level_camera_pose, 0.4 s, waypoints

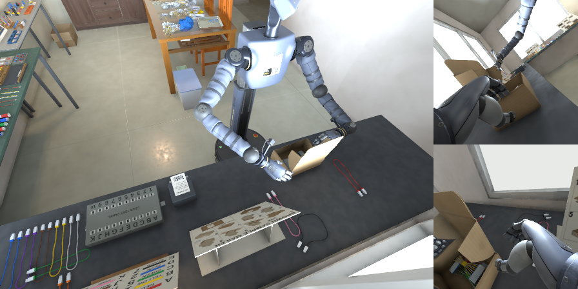R 362 854 501, 64 64 42, 55 0 -84, 52, tips 15 13 124, 21 80 125, 4 80 125, -12 80 122, -28 82 109. L 627 942 720, -62 73 -29, 68 68 28, 40, tips 15 -20 125, 21 -73 125, 4 -76 126, -12 -75 122, -28 -77 109. Base. Camera 1012, 2 80 60, 100 -2 0
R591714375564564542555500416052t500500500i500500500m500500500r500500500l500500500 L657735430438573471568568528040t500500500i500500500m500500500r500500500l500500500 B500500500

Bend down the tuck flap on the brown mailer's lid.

R587701378565570529552487416051 L656742430442577475570564532025i499506500m500526493
